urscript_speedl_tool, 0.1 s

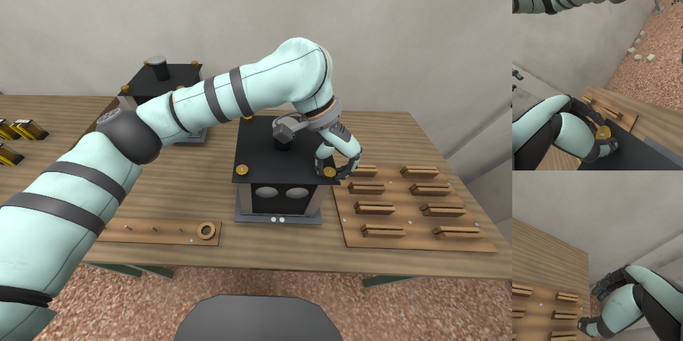R 427 179 252, 0 100 0, 60 0 80, 36, tips 12 15 104, 17 64 105, 4 64 105. L 149 303 225, 0 100 -1, -93 0 36, 20, tips 20 -22 104, 19 -57 106, 2 -52 105. Base. Head 2 42. Camera 1300, -1 80 60, 100 1 0

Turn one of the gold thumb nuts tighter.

speedl(in_tool([0.000, 0.000, 0.000, 0.00, 0.00, 0.00]), a=5) # right
rq_move(142) # right
set_thumb([0.000, 0.000, 0.000]) # right
set_index([0.000, 0.000, 0.000]) # right
set_middle([0.000, 0.000, 0.000]) # right
speedl(in_tool([0.002, 0.010, 0.003, 0.00, -0.04, -1.57]), a=5) # left
rq_move(145) # left
set_thumb([-0.023, 0.010, 0.000]) # left
set_index([0.000, 0.000, 0.000]) # left
set_middle([0.005, -0.027, 0.001]) # left
set_base([0.000, 0.000, 0.00])
set_head([0.00, 0.00])
